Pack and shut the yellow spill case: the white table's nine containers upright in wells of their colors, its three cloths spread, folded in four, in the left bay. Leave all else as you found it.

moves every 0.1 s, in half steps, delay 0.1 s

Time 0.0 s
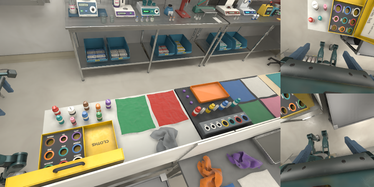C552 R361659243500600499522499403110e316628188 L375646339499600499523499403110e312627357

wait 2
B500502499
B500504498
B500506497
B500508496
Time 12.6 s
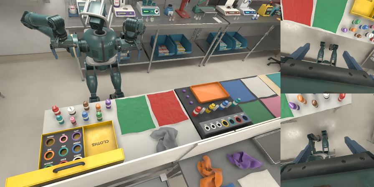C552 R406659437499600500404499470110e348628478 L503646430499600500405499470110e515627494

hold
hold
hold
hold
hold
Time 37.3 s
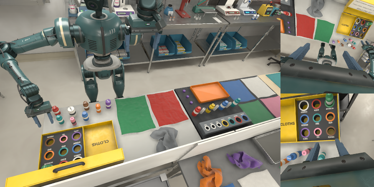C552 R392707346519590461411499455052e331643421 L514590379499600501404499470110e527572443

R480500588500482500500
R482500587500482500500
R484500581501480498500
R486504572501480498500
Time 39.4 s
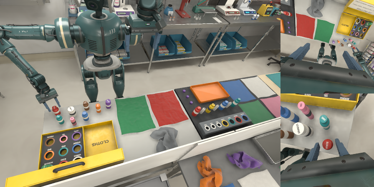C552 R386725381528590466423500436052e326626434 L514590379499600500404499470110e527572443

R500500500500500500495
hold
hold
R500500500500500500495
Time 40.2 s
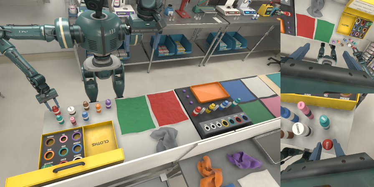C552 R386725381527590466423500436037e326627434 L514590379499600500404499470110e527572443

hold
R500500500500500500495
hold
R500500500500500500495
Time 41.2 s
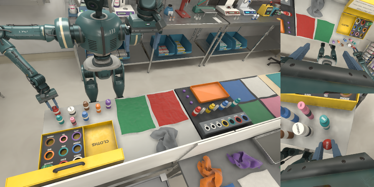C552 R386725381528590466423500436026e326627434 L514590379499600500404499470110e527572443

R500434500
R501418498e500454534
R506412490e501458533
R511418478
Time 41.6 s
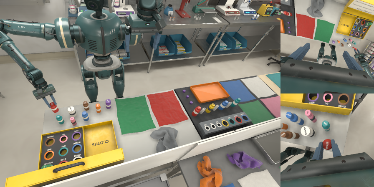C552 R386712381527590466423500437026e325618439 L514590379499600501404499470110e527572443

R519444453501506498500
R528470430500512500500
R534492416500512500500
R536500415500512500500
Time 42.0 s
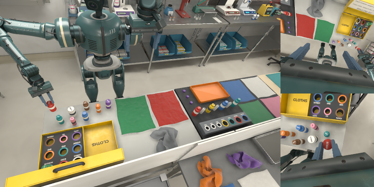C552 R390699372526590466420500440026e325620437 L514590379499600500404499470110e527572443

R536502415498512499500
R536502415497512500500
R536502415499512502500
R534502416500512500500
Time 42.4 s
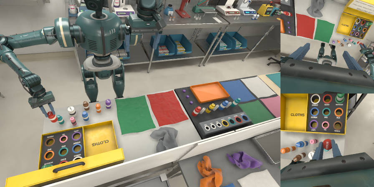C552 R396700355524590464416501446026e330640423 L514590379499600500404499470110e527572443

R534500416498510499500e553554437
R536502418500510500500e557542438
R536502418499512502500
R536502418499512502500
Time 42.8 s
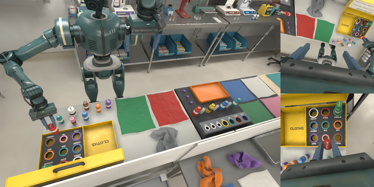C552 R405700335520590462411501454026e342654409 L514590379499600500404500470110e527572443

R534502416498512499500
R534502416498510499500
R536502418499510502500
R536502418499512502500
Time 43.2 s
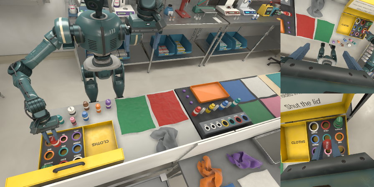C552 R413701316517590461408501462026e357659397 L514590379499600500404499470110e527572443

R534506419498514499500
R531514424498512499500
R522540443499508502500
R513564466
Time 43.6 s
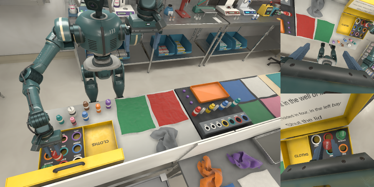C552 R420702299514591460405501470026e376659387 L514590379499600500404500470110e527572443

R504562485
R500544494
R497522497
hold
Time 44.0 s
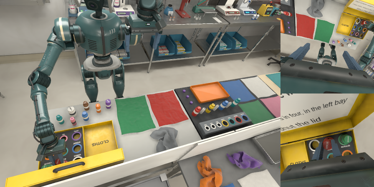C552 R422714294512590459404500471026e385661386 L514590379499600500404500470110e527572443

hold
R499500502
hold
hold
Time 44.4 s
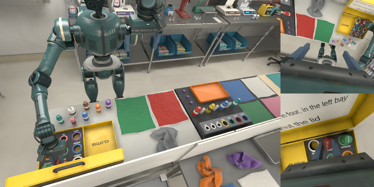C552 R422715294512590459404500471026e385662386 L514590379499600500404499470110e527572443

R501500498
R503500500
R503502500
R500506500
R500510500
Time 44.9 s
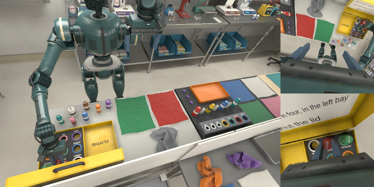C552 R422715294512590459404500471026e385662386 L514590379499600501404499470110e527572443

R502510501
R502510501
R500512500
R500512500
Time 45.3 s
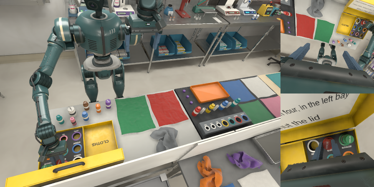C552 R422717294512590459404500471026e386662386 L514590379499600501404499470110e527572443

R500510500
R500510500
R500510500
R500510500
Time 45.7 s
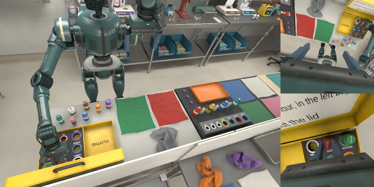C552 R422720294512590459404500471026e387663386 L514590379499600500404499470110e527572443

R500510500
R500510500
R500510500
R500508500
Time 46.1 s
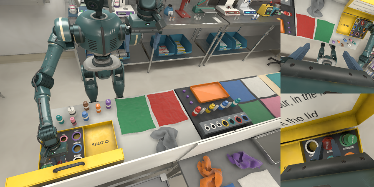C552 R422722294512590459404500471026e388664386 L514590379499600500404499470110e527572443

R502508501
R500500500
hold
hold
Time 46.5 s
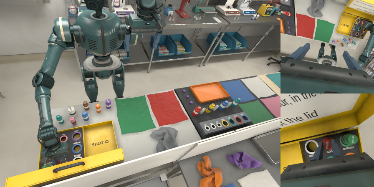C552 R422722294512590459404500471026e388664386 L514590379499600500404499470110e527572443

hold
hold
hold
R500500500500500500517
hold
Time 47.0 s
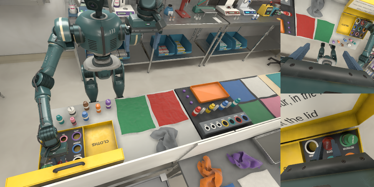C552 R422722294512590459404500471026e388664386 L514590379499600500404499470110e527572443

hold
hold
hold
hold
R500480500
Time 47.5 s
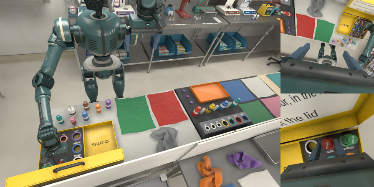C552 R422722294512590459404500471043e388664386 L514590379499600500404499470110e527572443

R500458503
R497434513
R495428527500498500522
R494448542500490500500
